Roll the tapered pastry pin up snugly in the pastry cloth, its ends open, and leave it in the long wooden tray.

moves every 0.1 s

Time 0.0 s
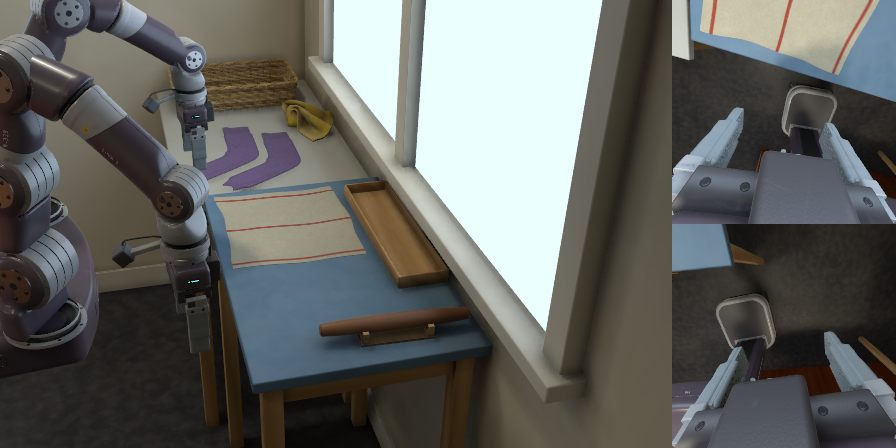C530 R447693500499600500534501406094e393598515 L427695656500600500534500406094e377604622

R499499500 L499499500
R499497500 L499497500
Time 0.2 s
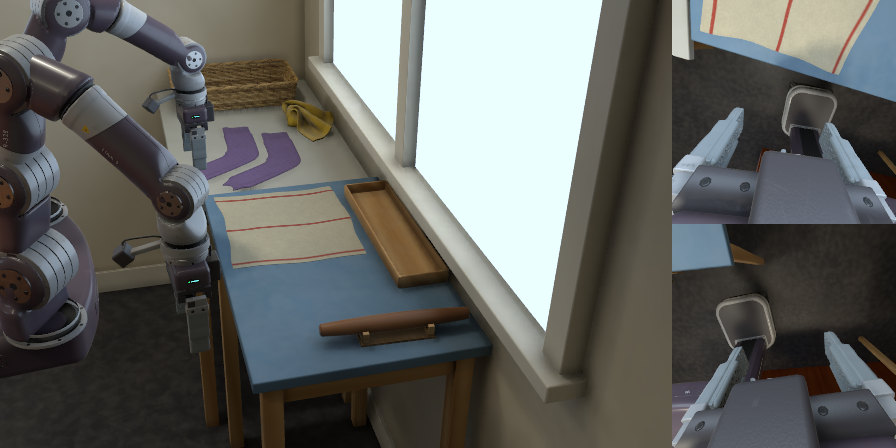C530 R447693500499600500534501406094e393598515 L427695656500600500534500406094e377604622

R499491500e500492500 L499491500e500492500
R499484500e501483500 L499483500e500483500
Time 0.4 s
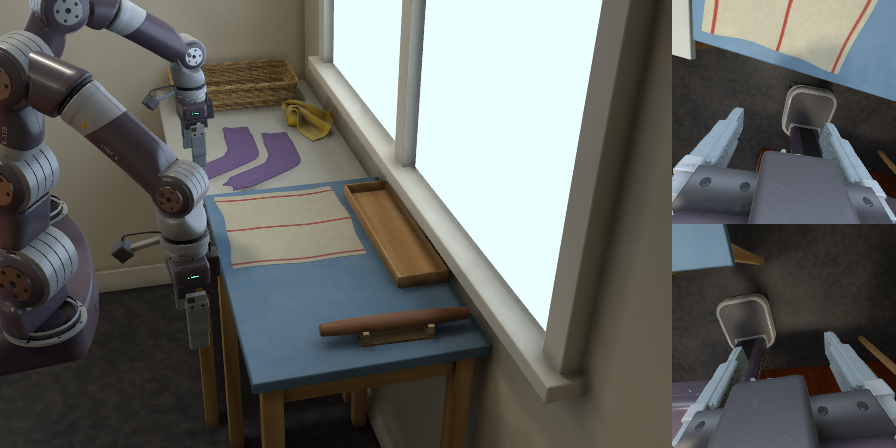C530 R447690500499600500534501406094e392596515 L427693656500600500534500406094e377603622

R499478500e500478500 L499477500e500478500
R499473500e497478501 L499474499e499478499
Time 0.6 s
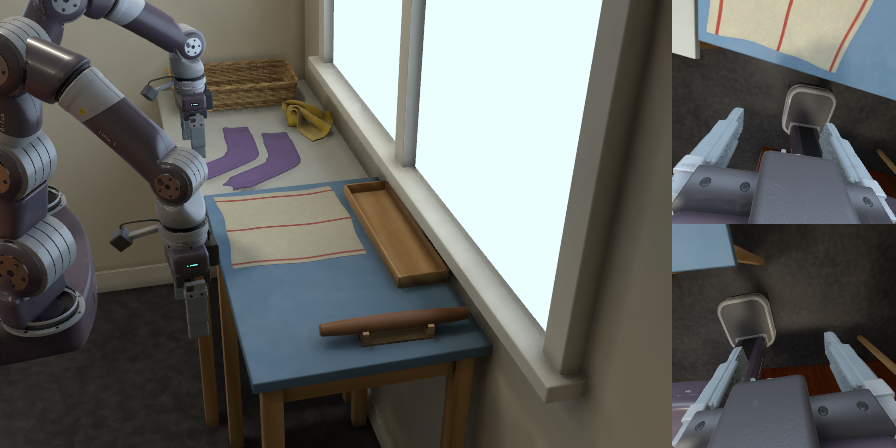C530 R447685500499600500534501406094e392591515 L427687656500600500534500406094e377598622

R499474499e497479501 L499475500e499479499
R499479499e500480500 L499478500e500480500
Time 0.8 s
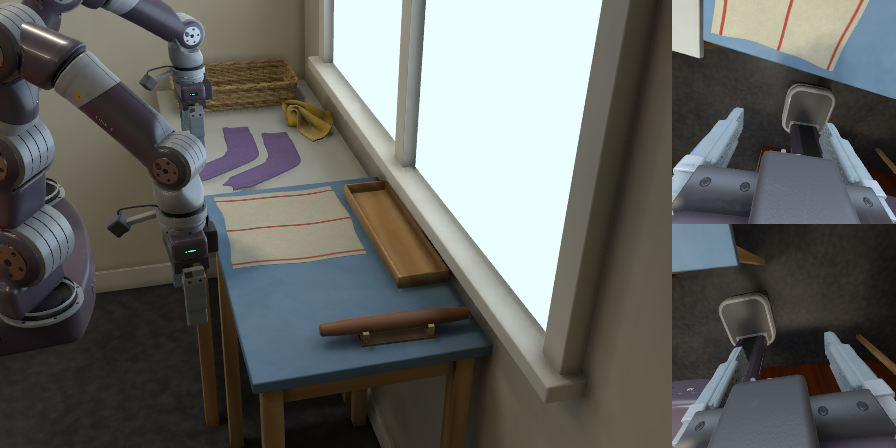C530 R447680499499600500534501406094e392587516 L427682656500600500534500406094e376593622

R499481500e501480500 L500480500e501480500
R500480500e501480500 L500481500e501480500
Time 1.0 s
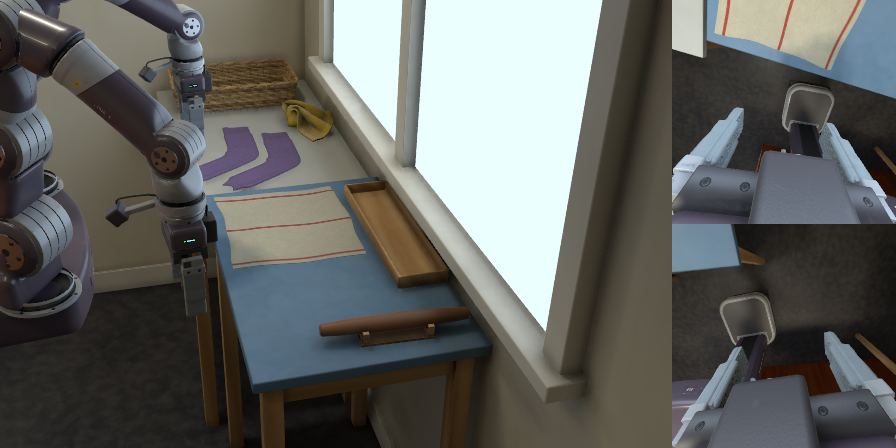C530 R447675500499600500534501406094e392582515 L427678656500600500534500406094e376589622

R500479500e500480500 L499480500e500480500
R499480500e500480500 L499479500e500480500
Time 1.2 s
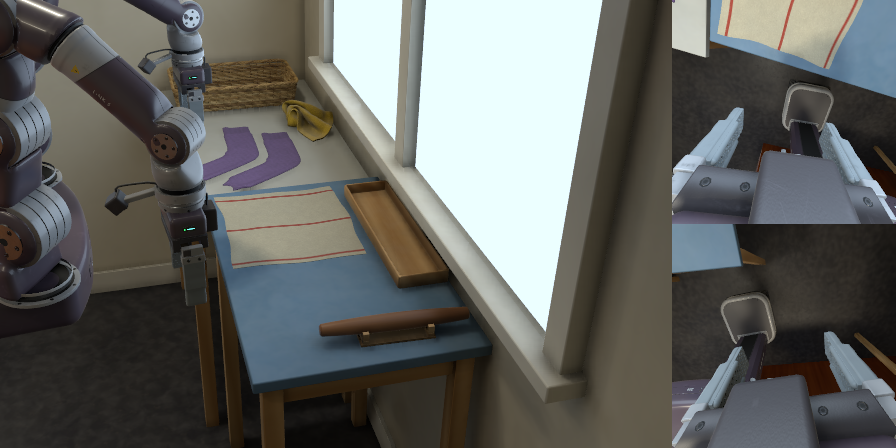C530 R447671500499600500534501406094e392578515 L427673656500600500534500406094e376585622

R499482500e501480500 L499482499e501481500
R499488500e504482499 L499488499e502483501
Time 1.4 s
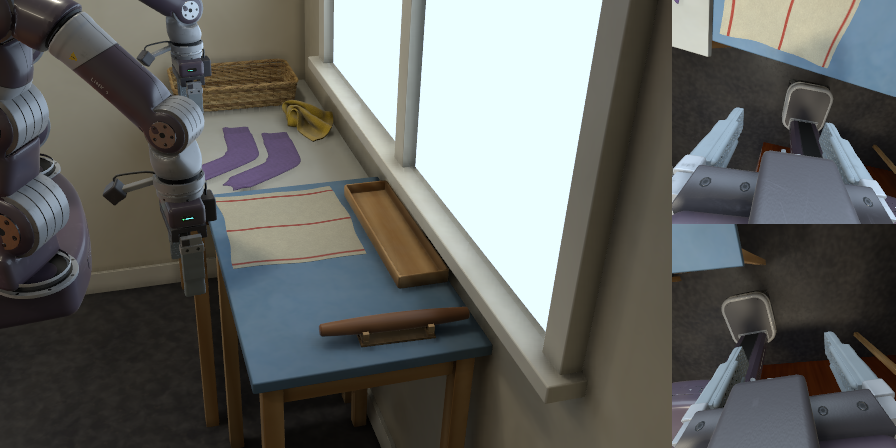C530 R447667500499600500534501406094e392574515 L427670655500600500534500406094e376580622

hold
hold
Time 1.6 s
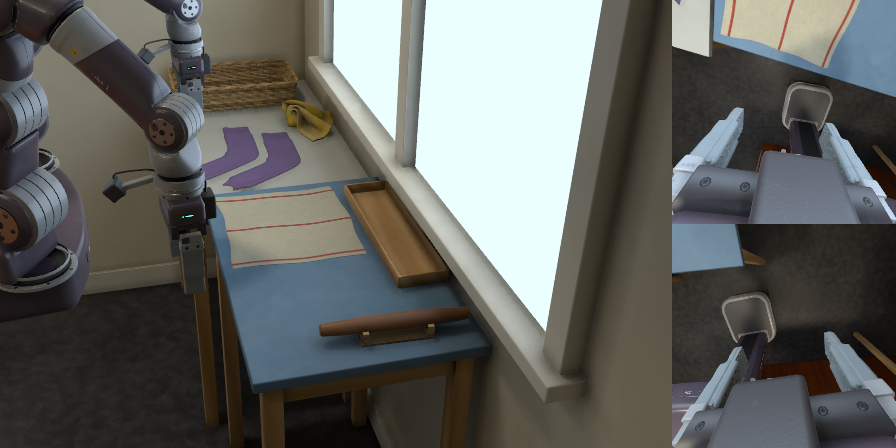C530 R447667500499600500534501406094e393571515 L427669655500600500534500406094e377578622

hold
hold
hold
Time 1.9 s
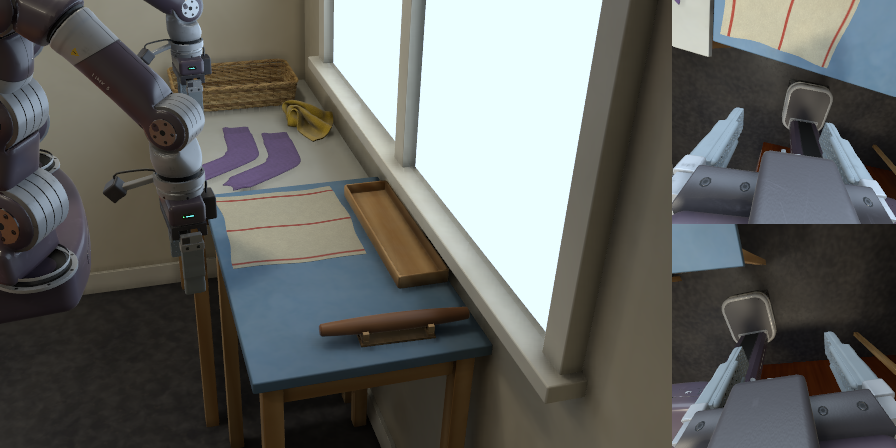C530 R447667500499600500534501406094e393571515 L427669655500600500534500406094e377578622

B501501499
L499499500 B505508496
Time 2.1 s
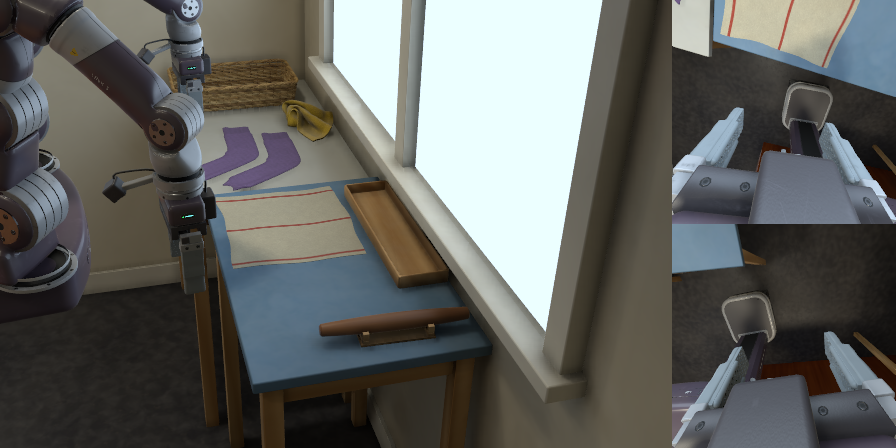C530 R447667500499600500534501406094e393571515 L427669655500600500534500406094e377578622

B513519492
B521531486
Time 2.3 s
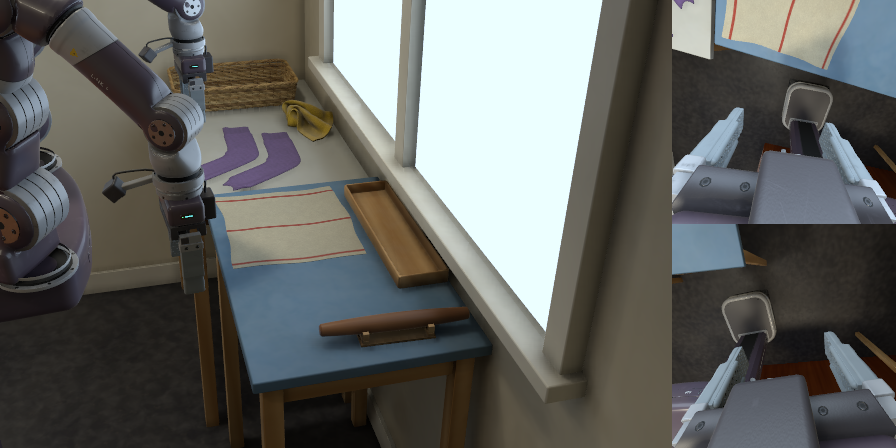C530 R447667500499600501533501406094e393571519 L428669656500600501533501406094e379578627

B527540482
B531546479
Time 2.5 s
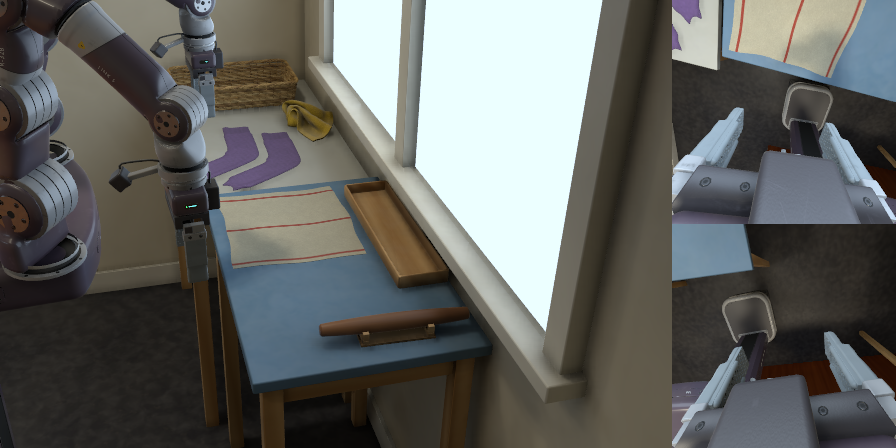C530 R448667510499600501530501405094e394571528 L434669666501600501530500405094e383578636

R501499502 B533549478
B533549478
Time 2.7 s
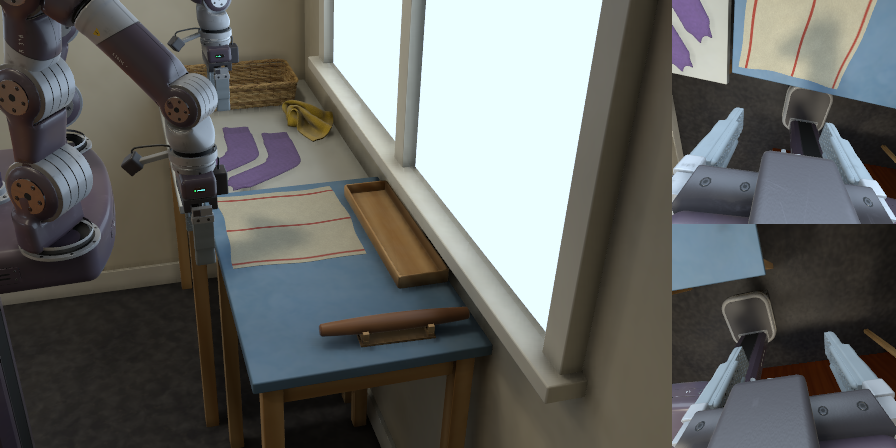C530 R450667521499600500527500404094e397571540 L441669678500600500527500404094e389578648

B530545479
B526538482
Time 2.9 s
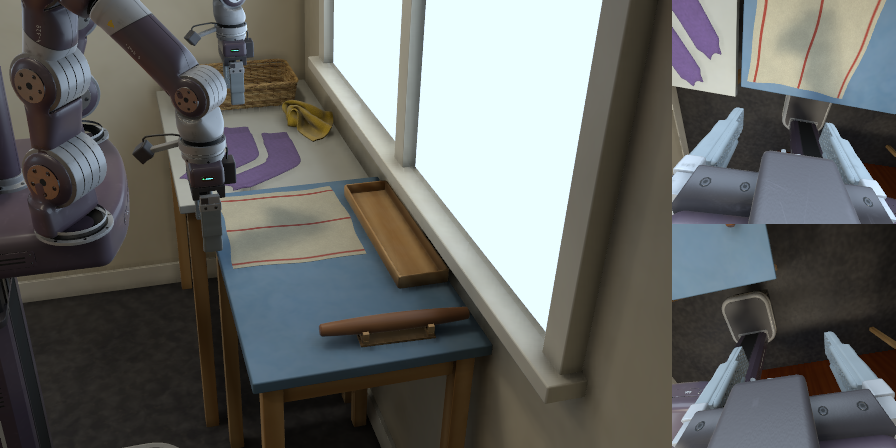C530 R452667530499600500524500403094e399571550 L448669687500600500524500403094e395578658

B520529487
B513518492
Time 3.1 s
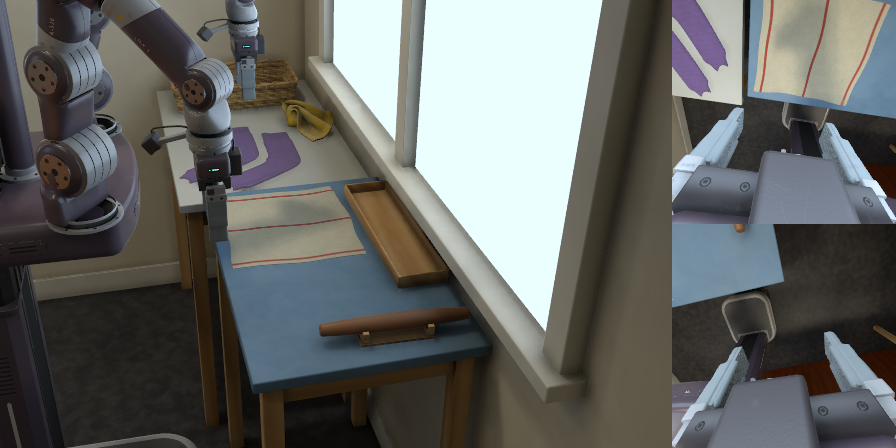C530 R453667535499600500522500402094e401571557 L452670692500600500522500402094e399578665

B505507497
hold
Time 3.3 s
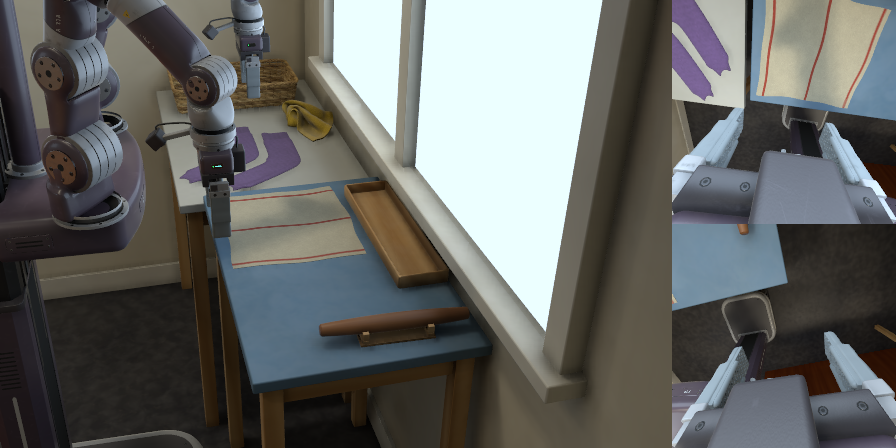C530 R454667538499600500521500402094e402571559 L455670695500600500521500402094e400578667

hold
hold
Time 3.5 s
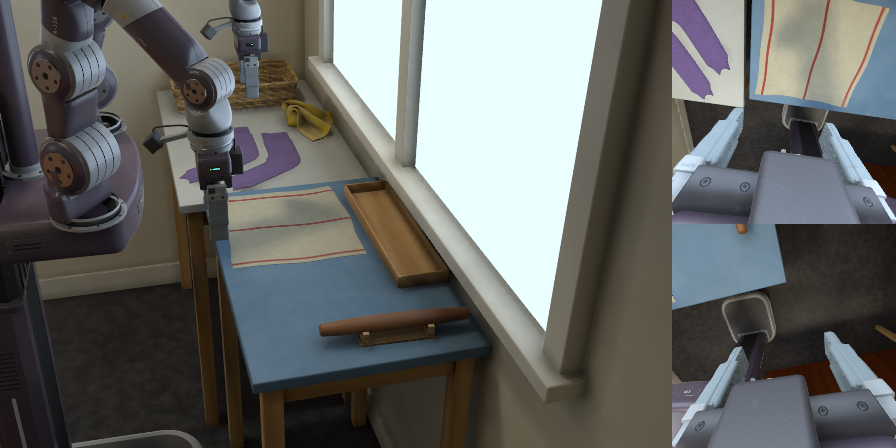C530 R453667536499600501521501402094e402571559 L454669693501600501521500402094e400578667

hold
hold
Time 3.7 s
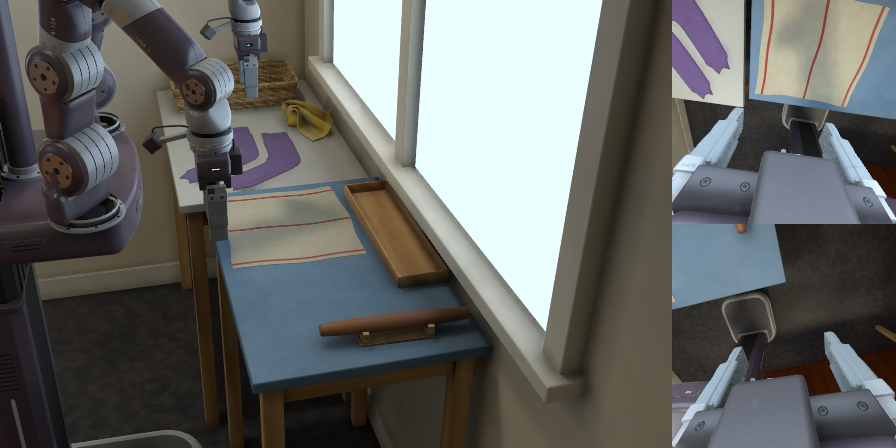C530 R454667536499600501521501402094e402571559 L454669693500600500521500402094e400578667

hold
hold
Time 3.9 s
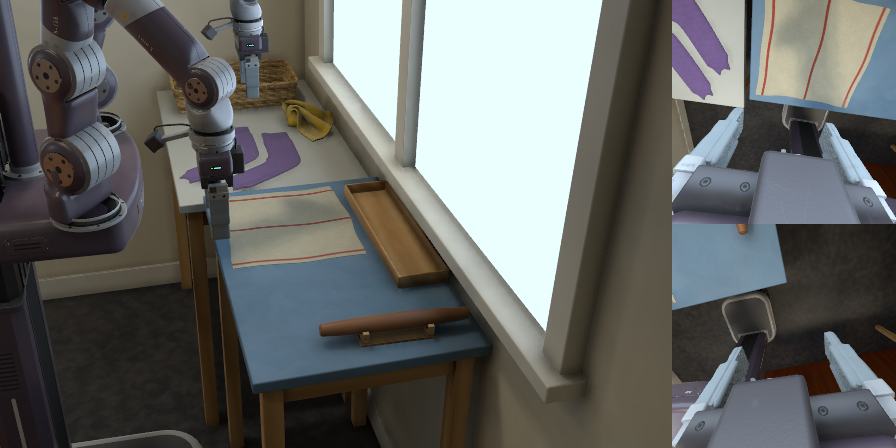C530 R454667537499600500521501402094e402571559 L454669694500600500521500402094e400578667

hold
R516510507500500499497 L496508500500508500497
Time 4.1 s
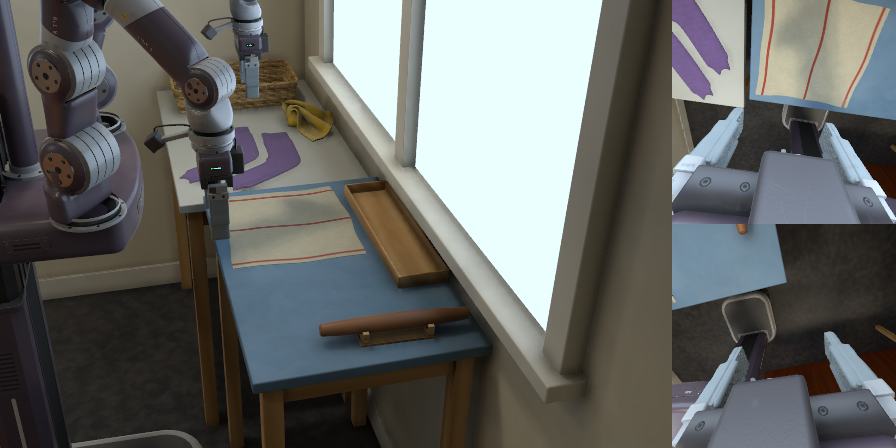C530 R454667536499600500521501402094e402571559 L454669694500600500521500402094e400578667

R533521515 L494518502500516500494
R541525519 L494523503500519500500
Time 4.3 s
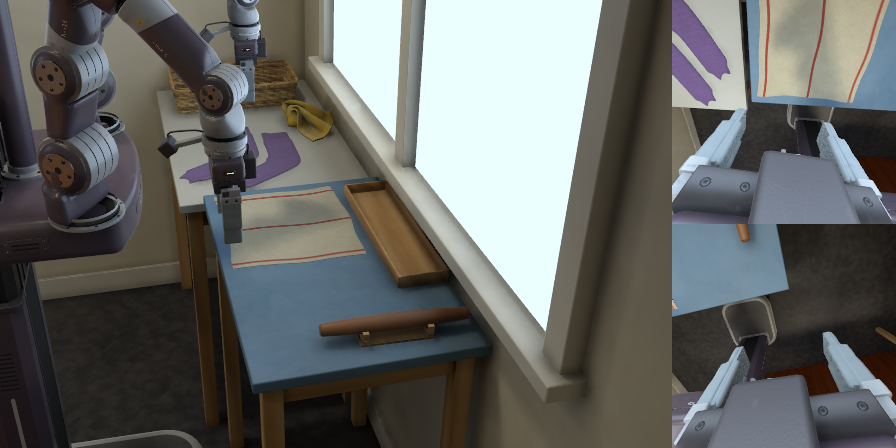C530 R461671539499600500521500402091e410573557 L453673694500600500509500400088e401579668

R541525519501500498495 L495522503500518500497
R540525518501500497500 L493521502500518500500
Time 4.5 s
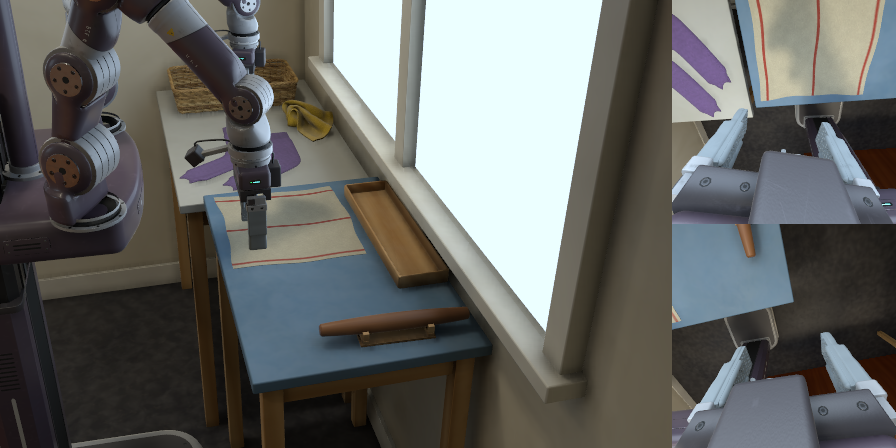C530 R470677543499600500521500402086e419575556 L452678695500600500495500400085e403580669

R539525518501501497497 L492520502500519500497
R539524518 L492521502500519500500
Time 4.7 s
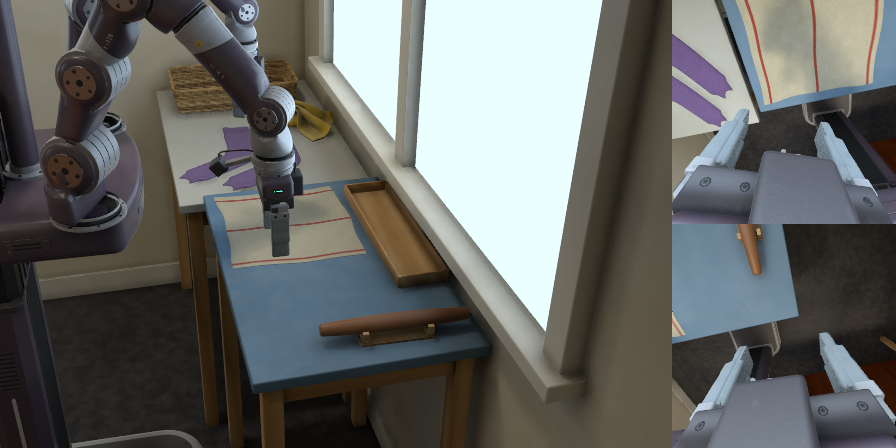C530 R479683547500600501520501402083e428579556 L451683695500600500480500402082e404581671

R539524518500500497497 L493521502500518499497
R540525518 L493521502500518499500
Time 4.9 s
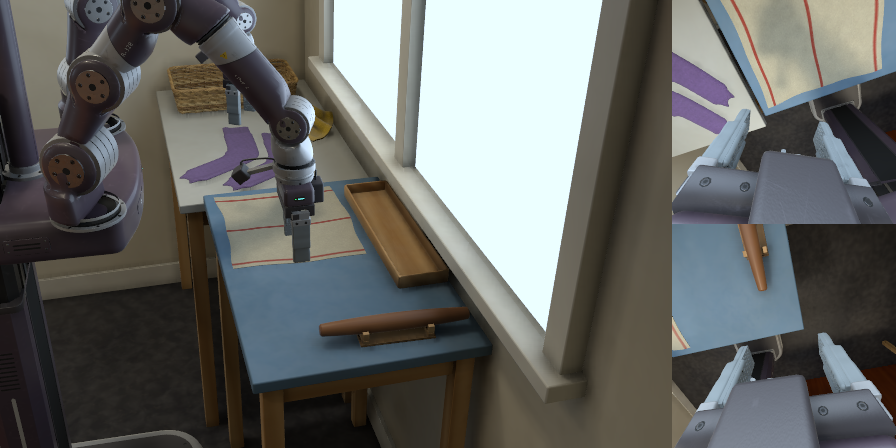C530 R487688551501600500520500402080e437584557 L449688696500600500467500406079e406583672

R540525518501500498500 L493520502500518500497
R540525518501500497500 L492521502500519500500
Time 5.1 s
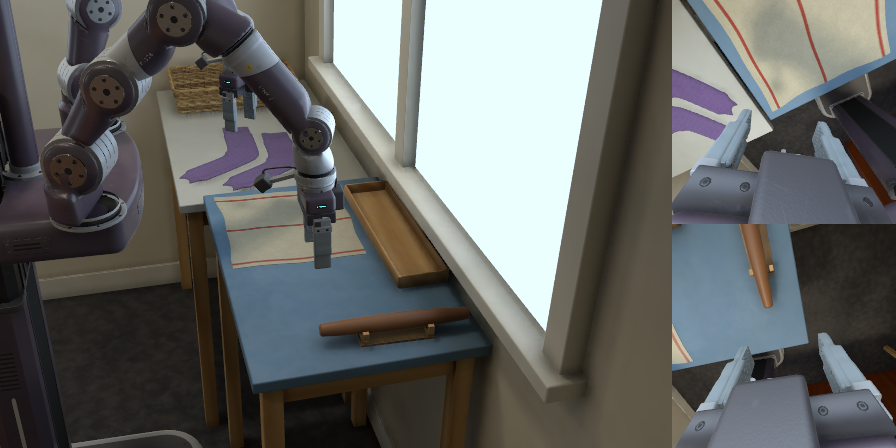C530 R496694555502600501520500402080e445589558 L448693696500600500454500411076e408584674

R539524518500500497495 L493521502500519500500
R539524518 L492521502500518500500
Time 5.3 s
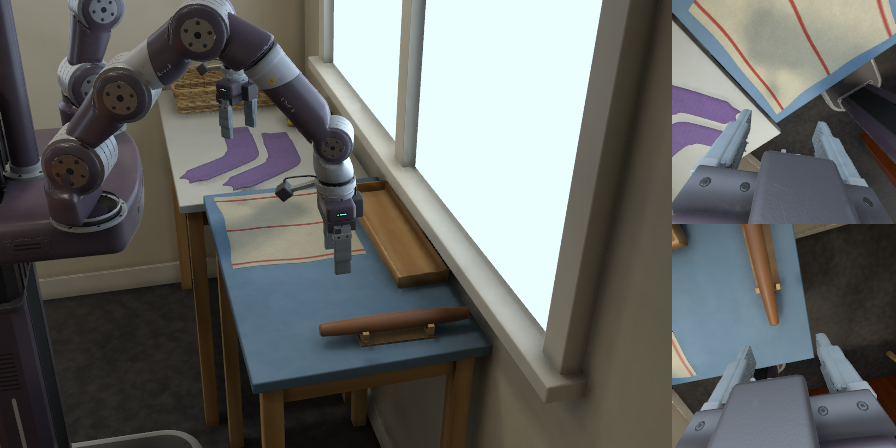C530 R505699559503600501520500402075e452596560 L447698697500600500441500419076e409586675

R540524518501500497497 L492521502500518500494
R539524517 L493520502500518500500
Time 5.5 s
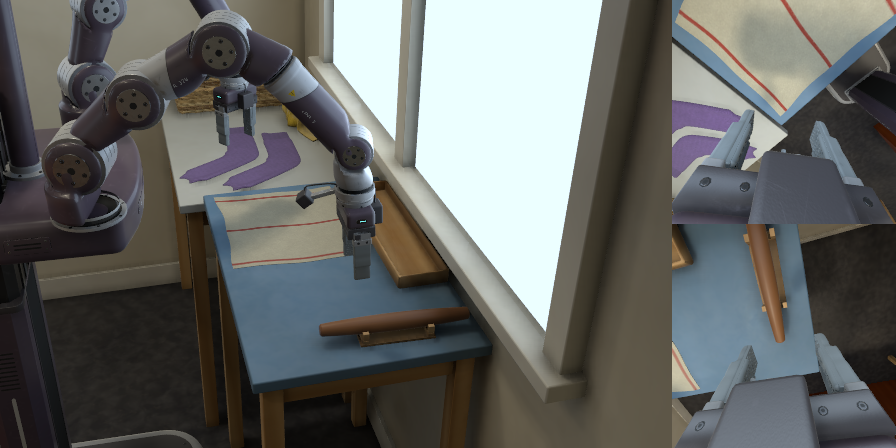C530 R514705563504600501520500402072e458603562 L445703697500600499430500428070e411589677

R538525517 L493520502501519500500
R535527515500500498500 L493521502501519499500
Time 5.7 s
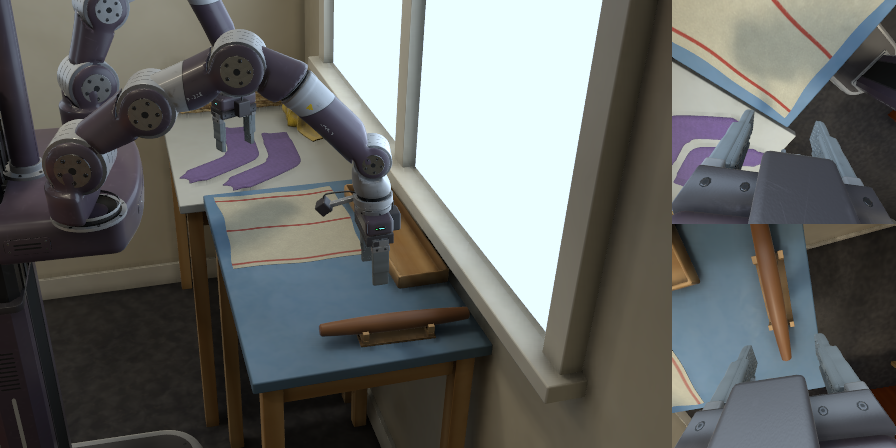C530 R522710566504600501520500402072e464612564 L444707698500600500421500439070e413591679

R530529513500500497500 L493521501500518499495
R519534508 L493521501500518500500
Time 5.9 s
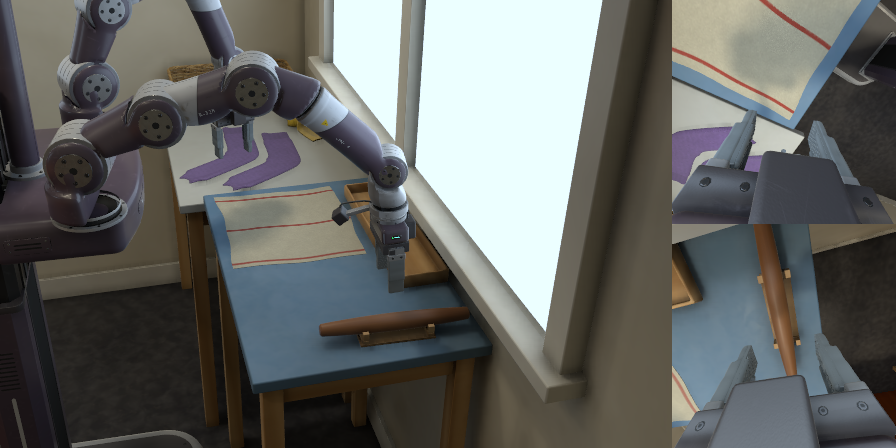C530 R529717569505600501520500402072e469621566 L443713698500600500413500451065e415594681

R509534503501501498497 L493522502500518500497
R503521501501500499497 L493524502500517500500
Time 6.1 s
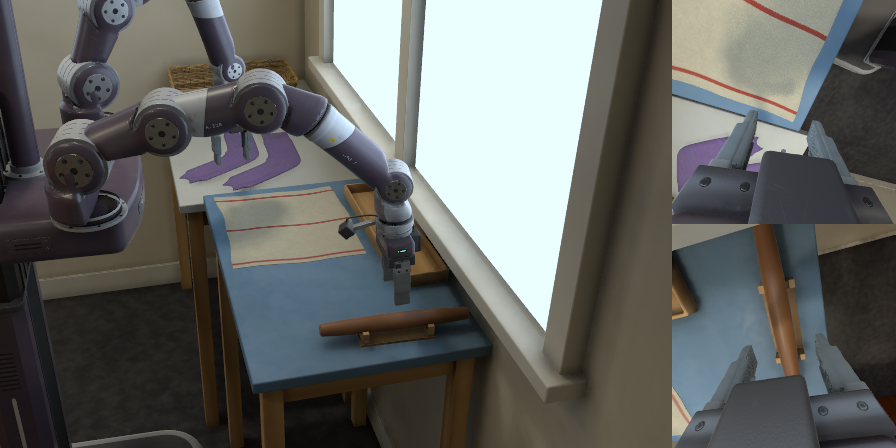C530 R532725570506600501519500402069e471628566 L442718699500600500407500464062e417597683

R500506500500500499500 L494526501500515500500
L496532500500509500500
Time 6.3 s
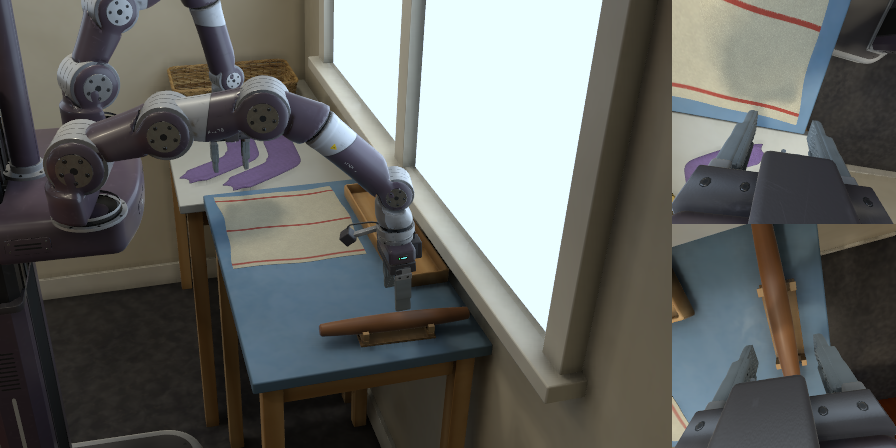C530 R532727570506600502520500402069e471630566 L441724699500600500403500475062e420602686

L497534500
L498522500
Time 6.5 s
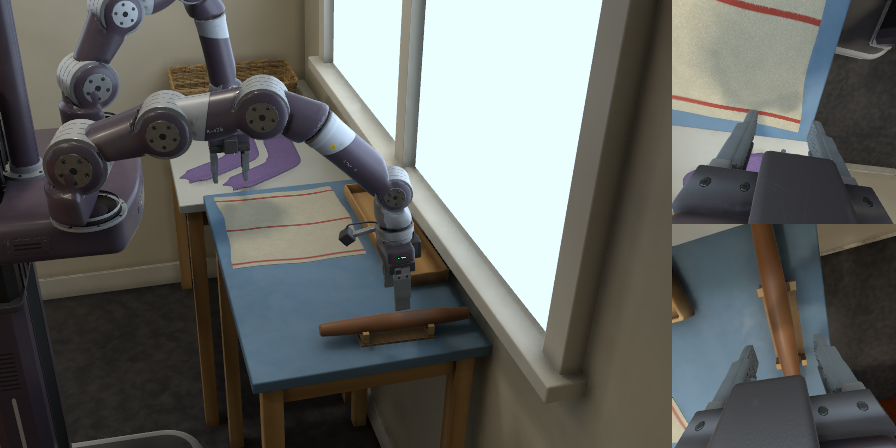C530 R532727570507600501519500402069e471630567 L440732699499600499403499478062e424608688

L499507499501500499500
R499499499
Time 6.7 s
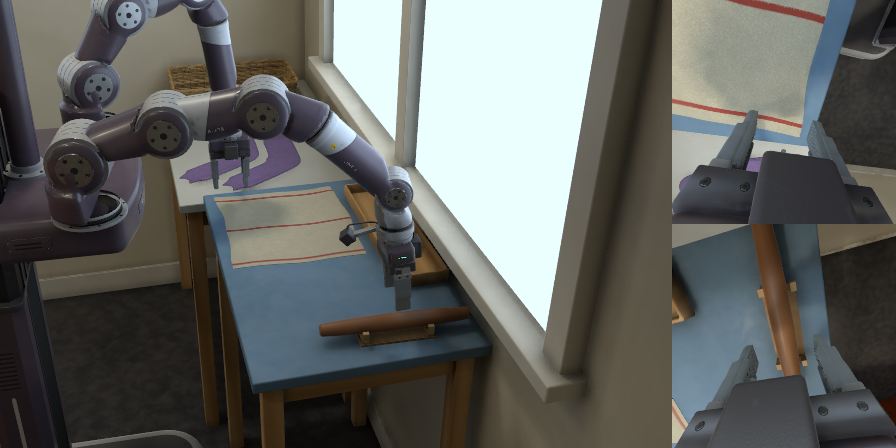C530 R532727571507600501519500402069e471630567 L440734699499600500403499478062e424610689

L498498499
hold
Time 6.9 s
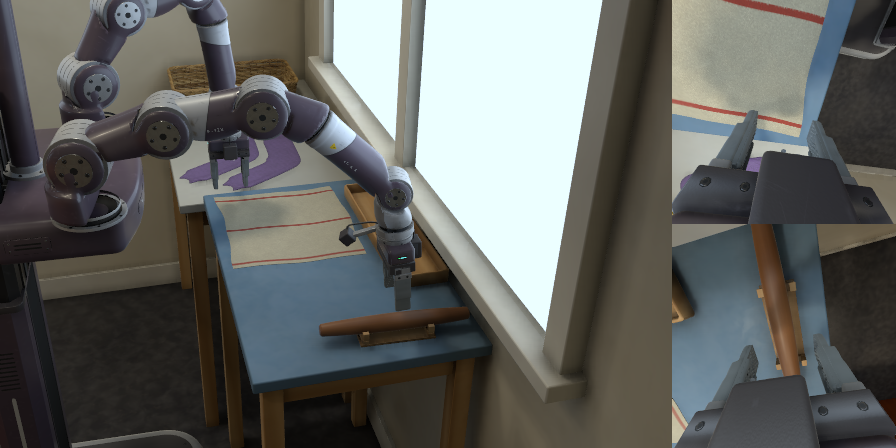C530 R532727570507600501519500402069e471630566 L440733699500600500402500478062e424609689

hold
L500499501
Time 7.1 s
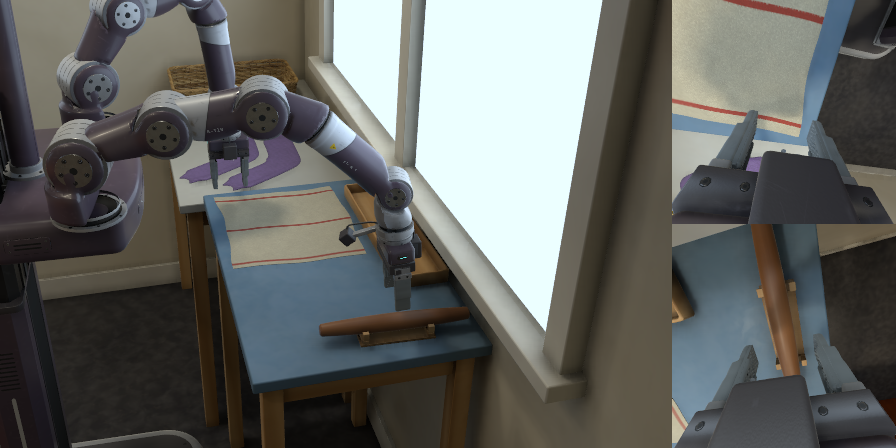C530 R532727570507600501519500402069e471630566 L440733699500600500403500478062e424609689

hold
L499498500
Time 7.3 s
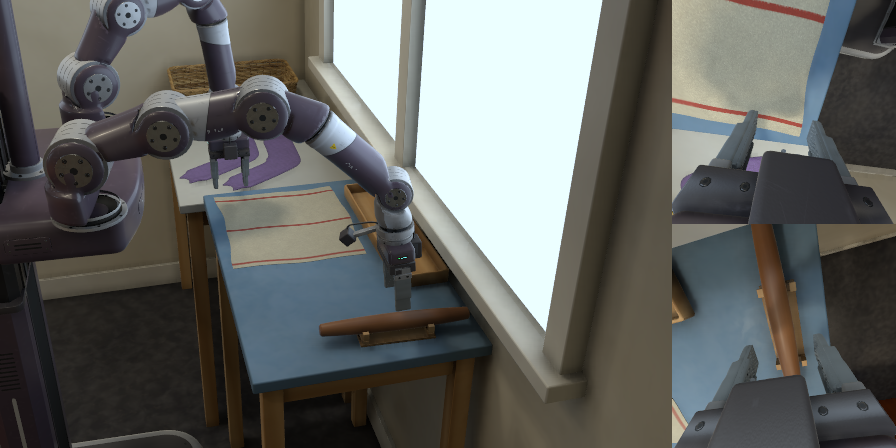C530 R532727570507600501519500402069e471630566 L440733699500600500402500478062e424609689

R498498499
hold
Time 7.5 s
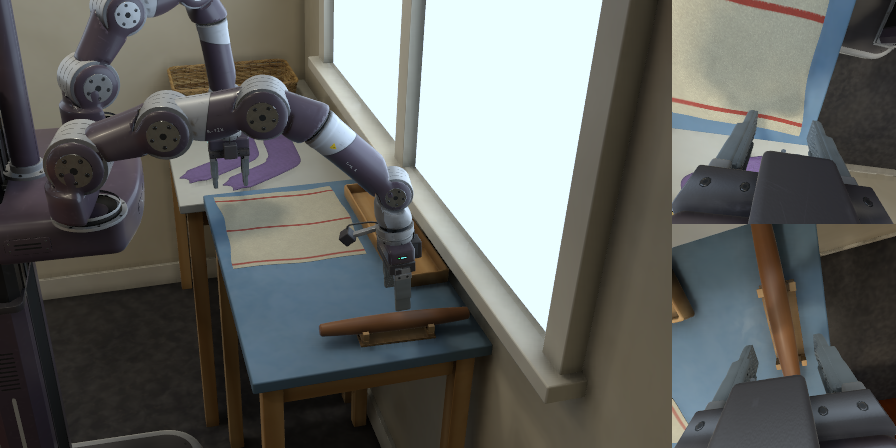C530 R532727570507600501519500402069e471629566 L440733699500600500403500478062e424609689

R499499500
R500506501500500500493
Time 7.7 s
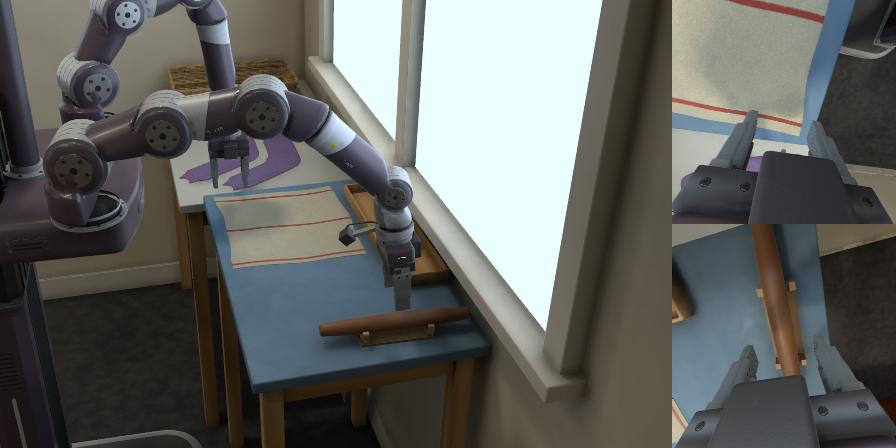C530 R532727570507600501519500402069e471629566 L440733699500600500403500478062e424609689

R501519501
R501526501500500500492
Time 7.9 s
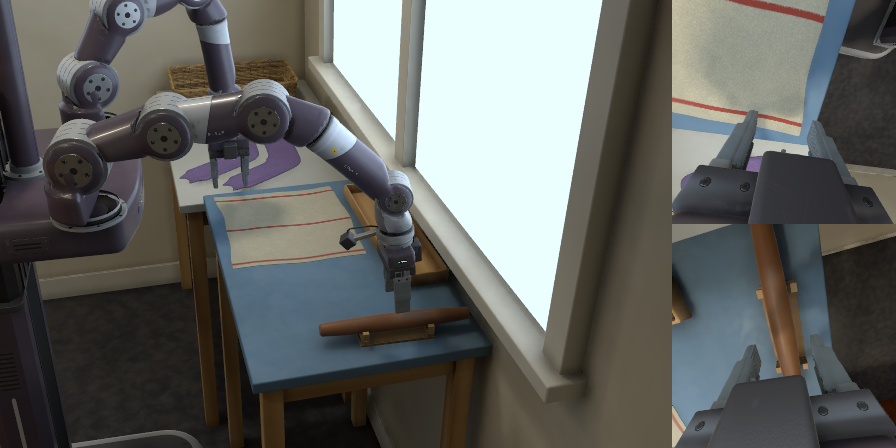C530 R532729571507600501519500402062e472633567 L440733699500600500403500478062e424609689

R501525501
R501522501
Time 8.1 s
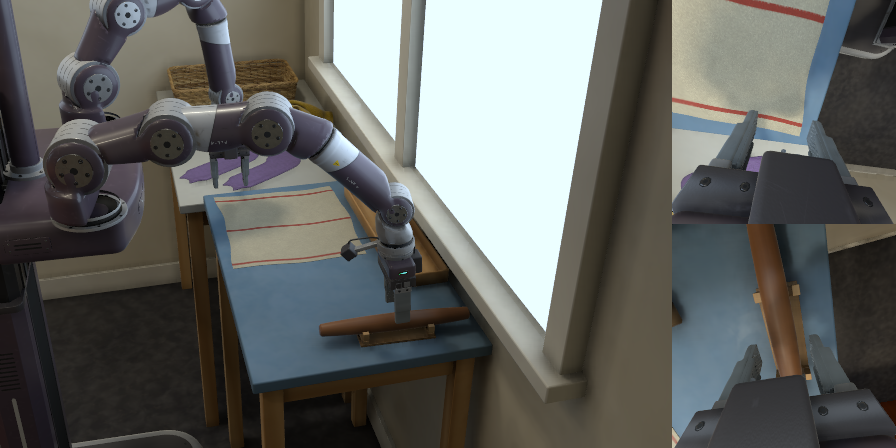C530 R533736571506600501519500402059e473638567 L440733699500600500403500478062e424609689

R500520500
R499515500
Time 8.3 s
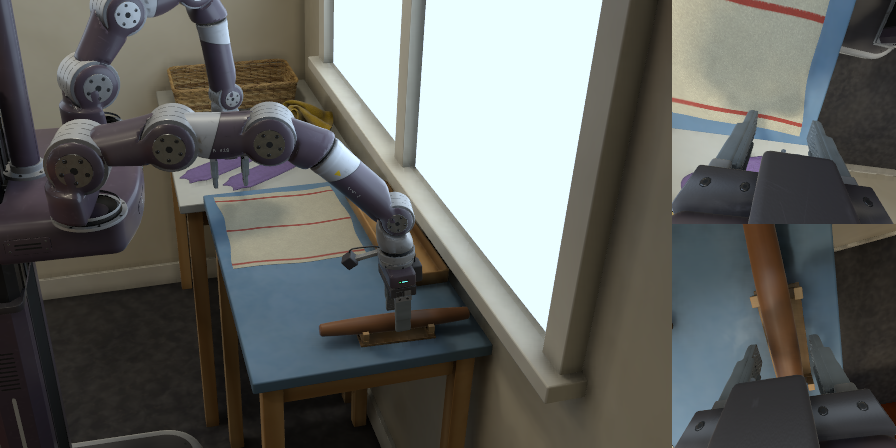C530 R533741571506600501519500402059e474643567 L440733699500600500403500478062e424609689

hold
R500500500
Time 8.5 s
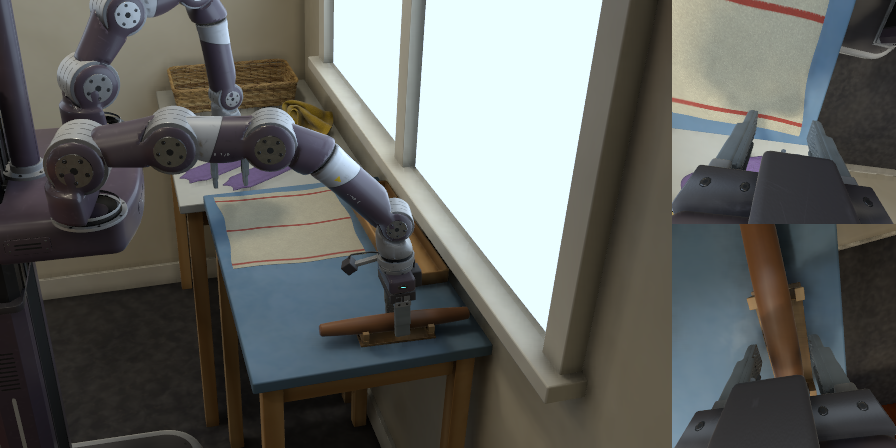C530 R533743571506600501519500402059e474644567 L440733699500600500403500478062e424609689

hold
R499499499500500500460
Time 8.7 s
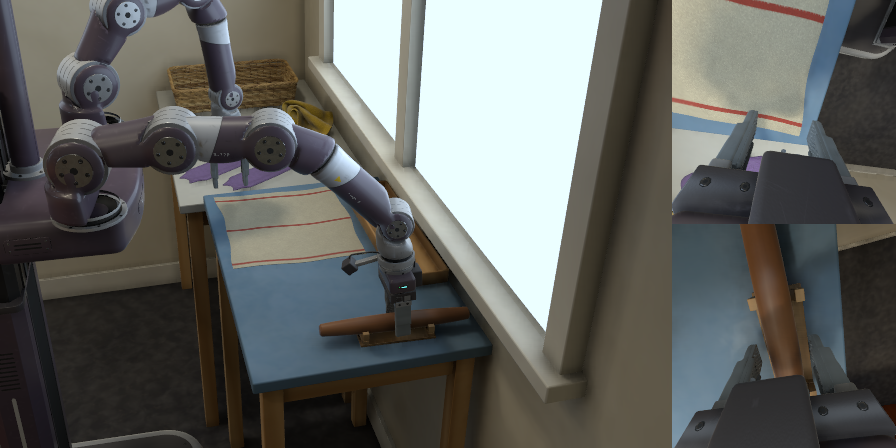C530 R533743571507600501519500402059e474644567 L440733699500600500403500478062e424609689

R499499499500500500460
R499499500500500499460
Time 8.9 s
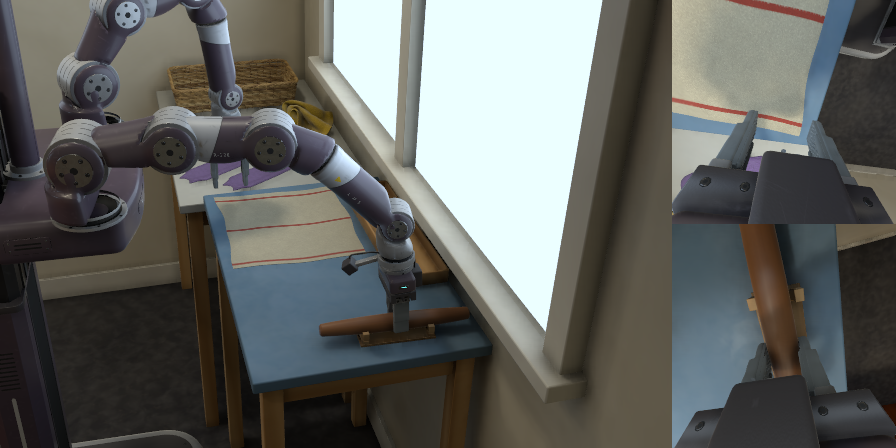C530 R533743571507600501519500402035e474644567 L440733699500600500403500478062e424609689

R499499500500500499490
R499499500500500500490
R499499500500500500490
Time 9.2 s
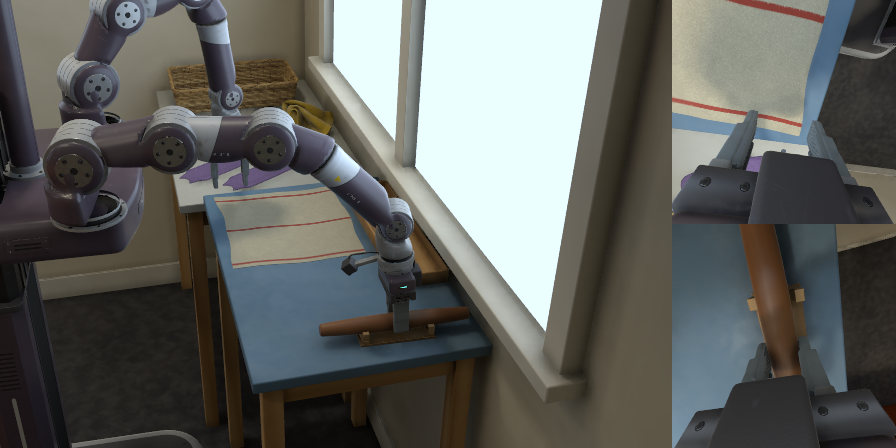C530 R533743571507600501519500402035e474644567 L440733699500600500403500478062e424609689

hold
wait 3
R496483503
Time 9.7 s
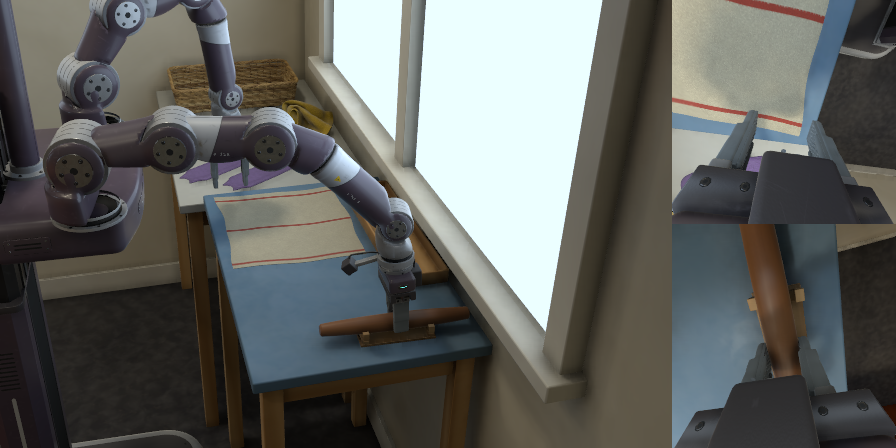C530 R533743571507600501520500402035e474644567 L440733699500600500403500478062e424609689

R493469509
R487471520500495500500
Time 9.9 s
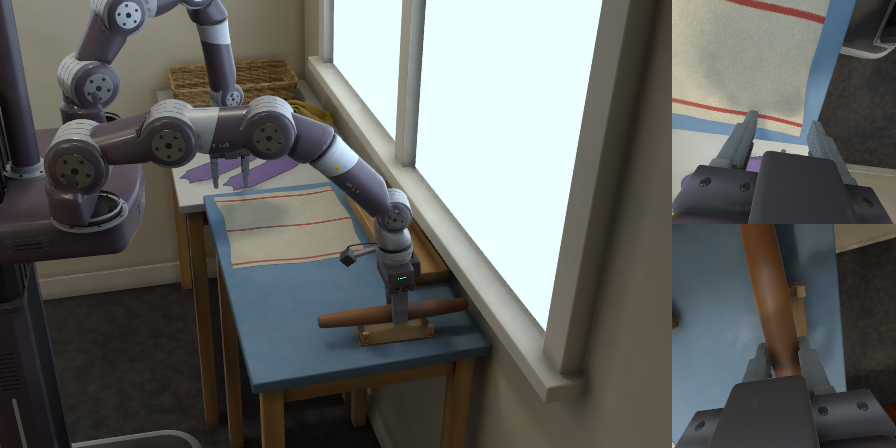C530 R532737573507600501520500402035e473637568 L440733699500600500403500478062e424609689

R480480531500490501500
R477490536500486501500
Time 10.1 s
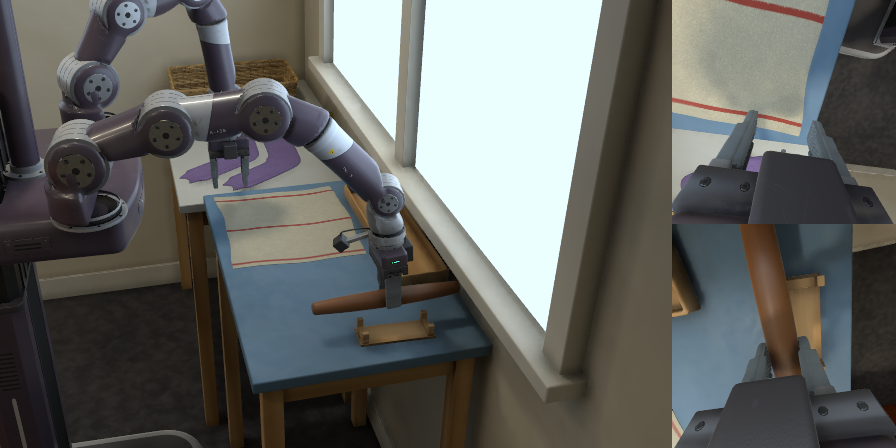C530 R529734577507600501525500403035e471631572 L440733699500600500403500478062e424609689

R477496538500483500500
R476499538500482500500
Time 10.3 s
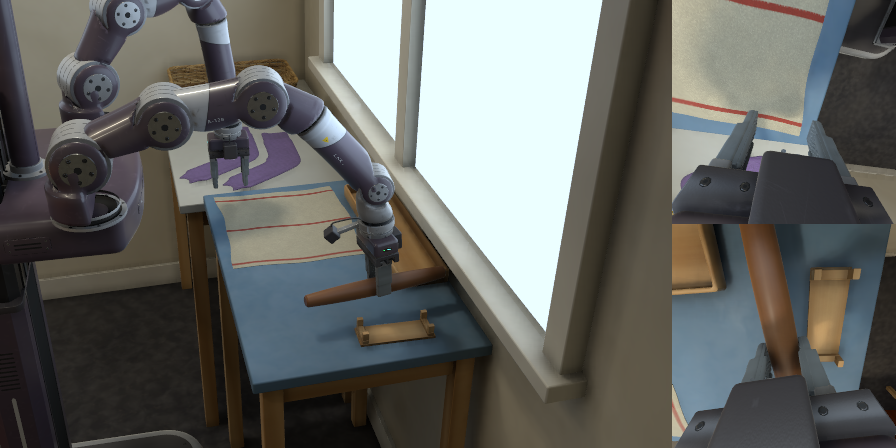C530 R523732588507600502539499408035e469628577 L440733699500600500403500478062e424609689

R476499538501482501500
R475499537501482501500
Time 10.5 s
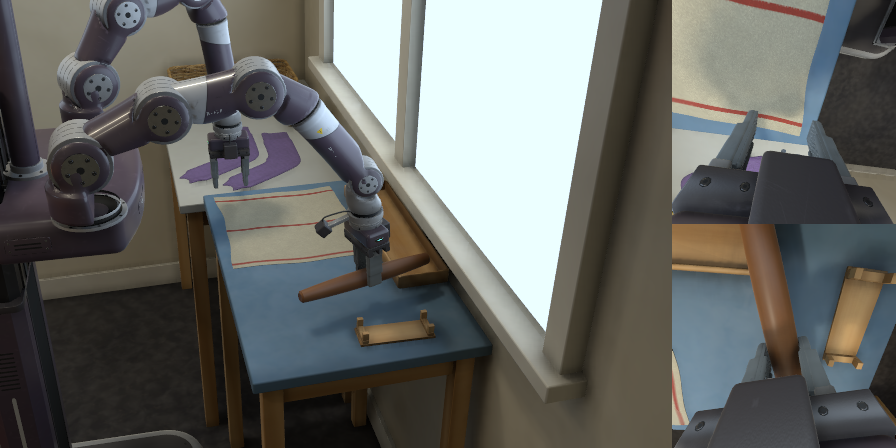C530 R518733596506600503551500414035e467626582 L440733700500600500403500478062e424609689

R476498537500482500500
R476499537500482500500
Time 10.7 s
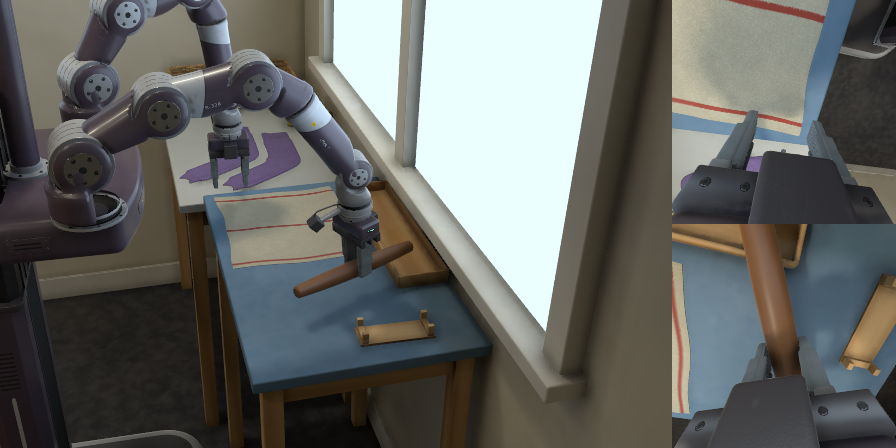C530 R515732602506600504560500420035e465624587 L440733699500600500403500478062e424609689

R476499538500481500500
R476499537501482500500
